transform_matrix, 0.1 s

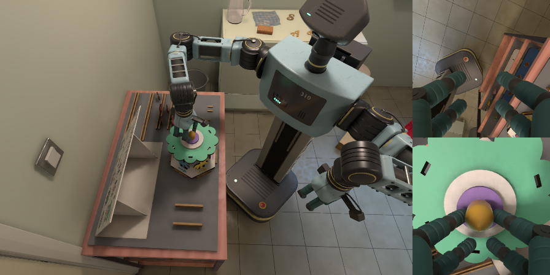R 429 -226 188, 0 0 -100, 94 35 0, 24, tips 19 -22 131, 19 19 130, -19 14 129, -19 -14 129. L 360 250 307, 0 0 -100, 91 -41 0, 33, tips 19 25 131, 19 -25 131, -19 -25 131, -19 25 131. Base. Camera 717 186 936, -37 -39 -84, -72 69 0
right matrix: -0.349 0.937 0.002 0.429 0.937 0.349 -0.002 -0.226 -0.003 0.002 -1.000 0.188; gripper: 0.024; thumb: 0.019 -0.022 0.131; index: 0.019 0.019 0.130; middle: -0.019 0.014 0.129; ring: -0.019 -0.014 0.129
left matrix: 0.410 0.912 0.000 0.360 0.912 -0.410 0.001 0.250 0.001 0.000 -1.000 0.307; gripper: 0.033; thumb: 0.019 0.025 0.131; index: 0.019 -0.025 0.131; middle: -0.019 -0.025 0.131; ring: -0.019 0.025 0.131
base: 0.000 0.000 0.000

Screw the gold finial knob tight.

right matrix: 0.227 0.974 0.000 0.419 0.974 -0.227 -0.003 -0.227 -0.003 0.001 -1.000 0.189; gripper: 0.008; thumb: 0.019 0.003 0.120; index: 0.019 -0.014 0.113; middle: -0.019 -0.014 0.113; ring: -0.019 0.014 0.112
left matrix: 0.410 0.912 0.000 0.359 0.912 -0.410 0.002 0.249 0.002 0.000 -1.000 0.307; thumb: 0.019 0.024 0.131; ring: -0.019 0.024 0.130
